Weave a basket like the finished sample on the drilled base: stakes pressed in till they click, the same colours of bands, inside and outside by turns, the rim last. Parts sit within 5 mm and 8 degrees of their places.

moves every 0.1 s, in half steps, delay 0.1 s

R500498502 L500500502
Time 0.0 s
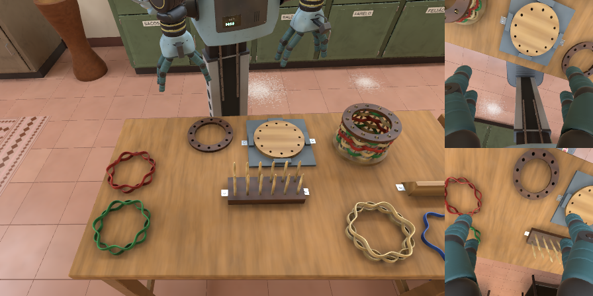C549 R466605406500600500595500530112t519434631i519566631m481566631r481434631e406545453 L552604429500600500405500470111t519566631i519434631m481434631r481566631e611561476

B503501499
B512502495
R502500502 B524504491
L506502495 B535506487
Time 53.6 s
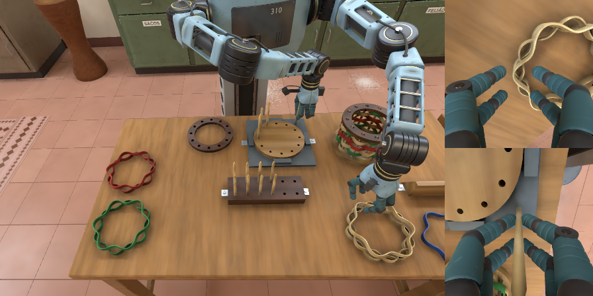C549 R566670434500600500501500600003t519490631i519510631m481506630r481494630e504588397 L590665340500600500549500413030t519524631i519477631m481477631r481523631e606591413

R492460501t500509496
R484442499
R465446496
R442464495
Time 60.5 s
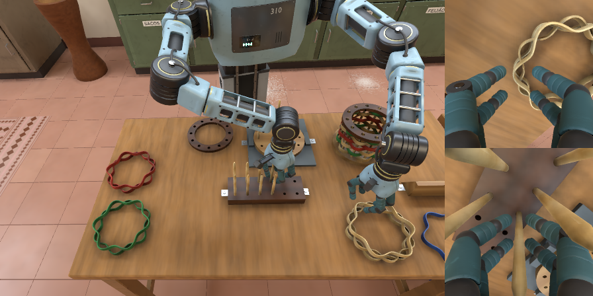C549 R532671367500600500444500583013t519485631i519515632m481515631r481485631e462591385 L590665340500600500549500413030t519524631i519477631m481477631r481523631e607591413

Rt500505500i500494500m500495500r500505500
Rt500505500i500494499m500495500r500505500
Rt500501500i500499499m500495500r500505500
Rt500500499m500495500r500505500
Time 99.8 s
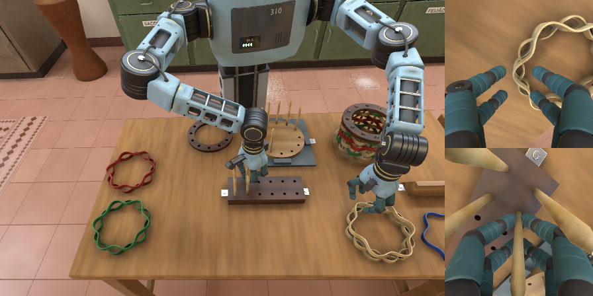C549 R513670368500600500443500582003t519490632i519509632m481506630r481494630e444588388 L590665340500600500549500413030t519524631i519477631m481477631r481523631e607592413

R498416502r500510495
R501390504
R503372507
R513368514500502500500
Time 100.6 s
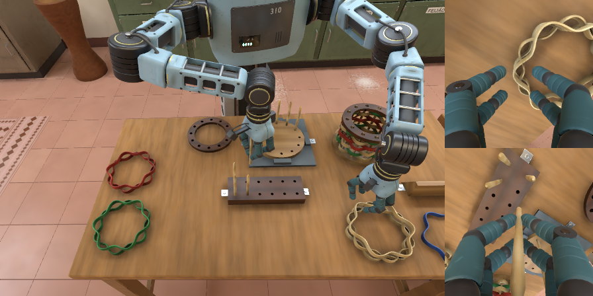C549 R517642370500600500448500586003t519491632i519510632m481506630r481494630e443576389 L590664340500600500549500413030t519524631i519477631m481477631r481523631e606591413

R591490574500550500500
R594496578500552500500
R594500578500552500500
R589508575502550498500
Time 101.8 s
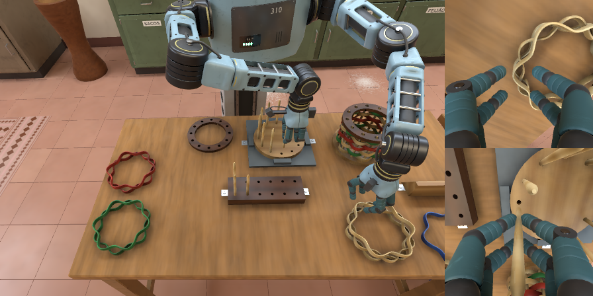C549 R546660394500600500501500600003t519491632i519510632m481506630r481494630e474582385 L590665340500600500549500413030t519524631i519477631m481477631r481523631e606591413

hold
hold
hold
hold
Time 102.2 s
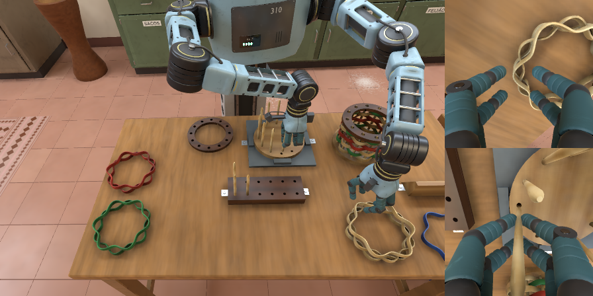C549 R546662394500600500501500600003t519491632i519510632m481506630r481494630e474583385 L590665340500600500549500413030t519524631i519477631m481477631r481523631e606591413

hold
hold
R496498501
hold
hold
R498498502
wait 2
R496508503
R496518503
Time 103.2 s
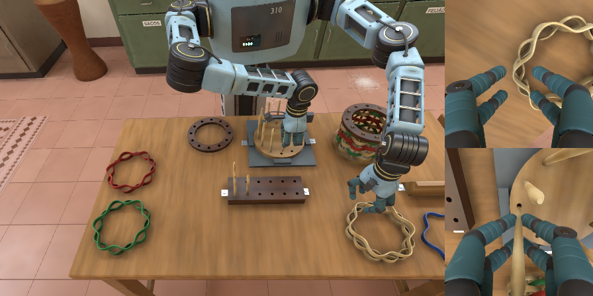C549 R546662394500600500501500600003t519491632i519510632m481506630r481494630e474583385 L590665340500600500549500413030t519524631i519477631m481477631r481523631e606591413

R496524503
R498522502
R498522502
R498524502
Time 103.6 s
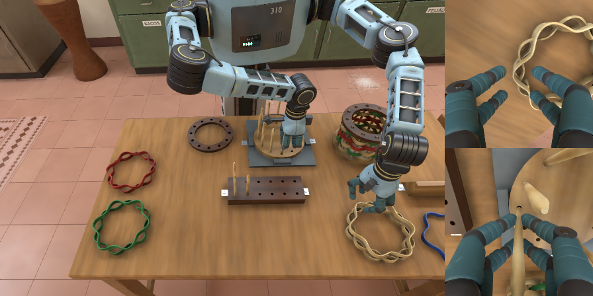C549 R546665394500600500501500600003t519491632i519510632m481506630r481494630e474585385 L590665340500600500549500413030t519524631i519477631m481477631r481523631e606591413

R498524502
R498524502
R498520502
hold
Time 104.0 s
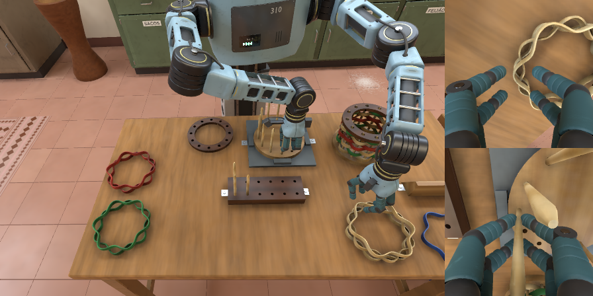C549 R546668394500600500501500600002t519491632i519509631m481506630r481494630e475586385 L590665341500600500549500413030t519524631i519477631m481477631r481523631e606591413

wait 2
R498504502t500508497i500488495m500492497r500508497
R498502502t500503499i500496499m500497499r500503499
R498498502t500499500i500501500m500501500r500499500
R498492502t500497500i500503500m500503500r500497500
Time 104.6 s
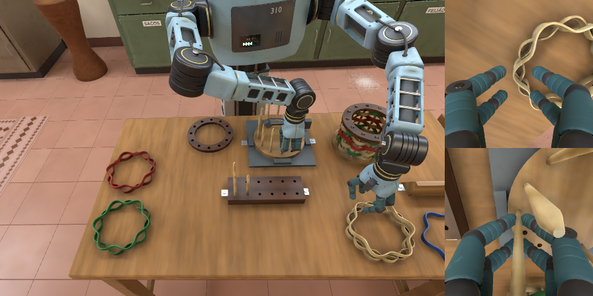C549 R546669394500600500501500600004t519490632i519510632m481507630r481493630e475586385 L590665340500600500549500413030t519524631i519477631m481477631r481523631e606591413

R498472502t500495500i500505500m500505500r500495500
R498448502t500492499i500508499m500509500r500492500e492470500
R498414502t500494499i500506499r500492500e486450501
R496390501m500506501r500494501
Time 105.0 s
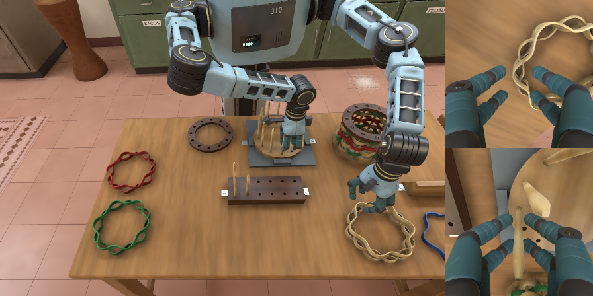C549 R546664394500600500501500600016t519484631i519516631m481513630r481488630e474584385 L590665340500600500549500413030t519524631i519477631m481477631r481523631e606591413

R491374494t500499500i500501500
R482374479500502502500t500501500
R461400453500506502500t500501500m500501500r500499500
R439436424500512502500m500501500r500499500
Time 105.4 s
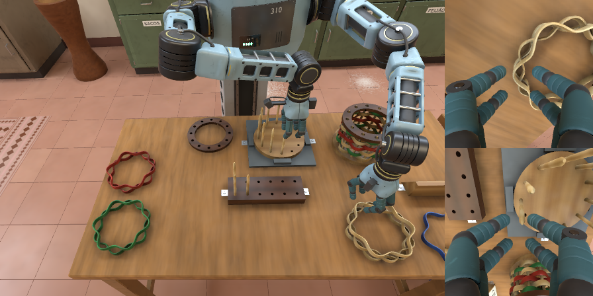C549 R544646392500600500501500600020t519482631i519518631m481517631r481483631e470575386 L590665340500600500549500413030t519524631i519477631m481477631r481523631e606591413

R421468403500516500500
R413488392500518500500
R408496389500518500500
R408500389500518502500
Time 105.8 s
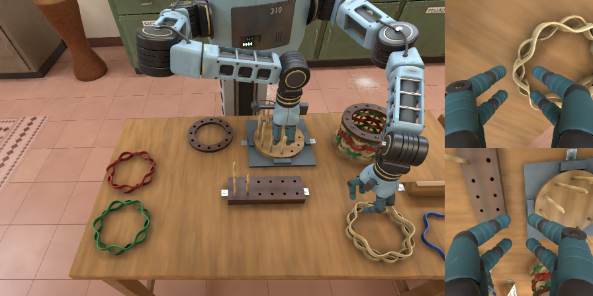C549 R531640375501600500511500599019t519483631i519518631m481517631r481483631e456573386 L590665340500600500549500413030t519524631i519477631m481477631r481523631e606591413

R410506389500518502500
R413514392498518502500
R426546412498514500500
R445580435498510500500
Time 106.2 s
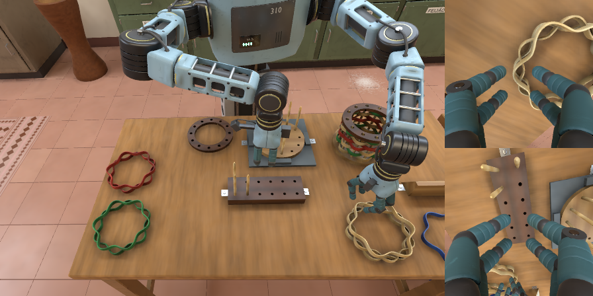C549 R519641359500600501519499598019t519483631i519518631m481517631r481483631e449575387 L590665340500600500549500413030t519524631i519477631m481477631r481523631e607591413

R466610462
R484624481
R495616495
R498598502e517540495
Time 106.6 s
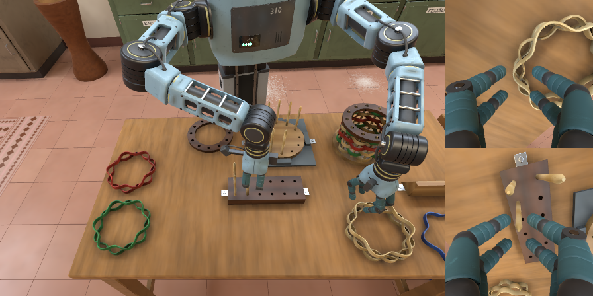C549 R514657352500600501522499597019t519483631i519518631m481517631r481483631e447582387 L590665340500600500549500413030t519524631i519477631m481477631r481523631e607591413

R501574504
R501552506
R501532504
hold
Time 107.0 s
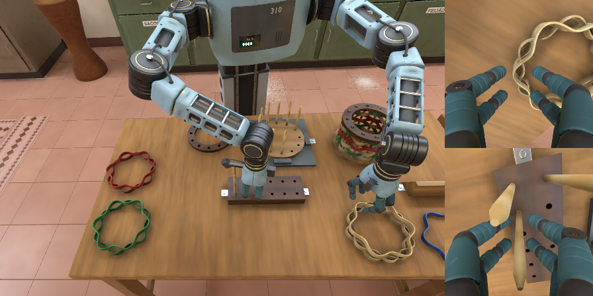C549 R514669353500600500522500597019t519483631i519518631m481517631r481483631e450587386 L590665340500600500549500413030t519524631i519477631m481477631r481523631e607591413

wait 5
R500502502
hold
hold
hold
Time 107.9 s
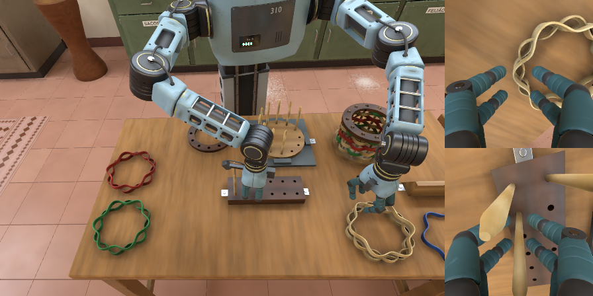C549 R514671353500600500522500597019t519483631i519518631m481517631r481483631e450588386 L590665340500600500549500413030t519524631i519477631m481477631r481523631e606591413

Rt500504500i500495500m500495500r500505500
hold
Rt500504500i500495500m500495500r500505500
Rt500505500i500495500m500495500r500505500
Ri500495500m500495500r500505500
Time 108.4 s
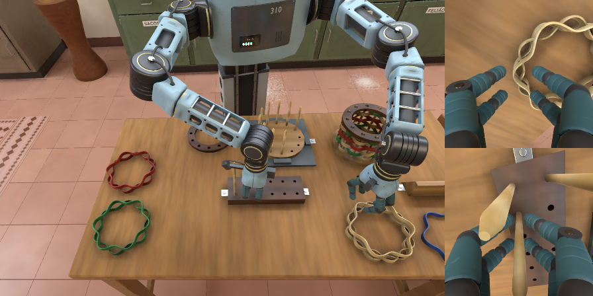C549 R514671353500600500522500597010t519487631i519513631m481513631r481487631e450588386 L590665340500600500549500413030t519524631i519477631m481477631r481523631e606591413

Rt500505500i500495500m500495500r500505500
Rt500501500i500499500m500495500r500505500
Ri500498499
Rt500504498i500493497m500495498r500504498
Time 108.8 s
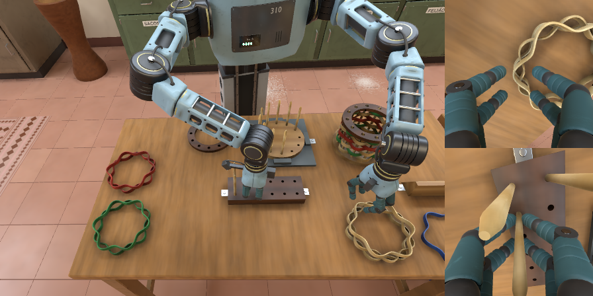C549 R514671353500600500522500597004t519490631i519510631m481506631r481494631e450588386 L590665340500600500549500413030t519524631i519477631m481477631r481523631e606591413

Rt500507497i500488495m500491495r500509495
Rt500509496i500485493m500488493r500512493
Rm500489494r500511494
R500488502
R500466502i500486494
R500436502
R500404502
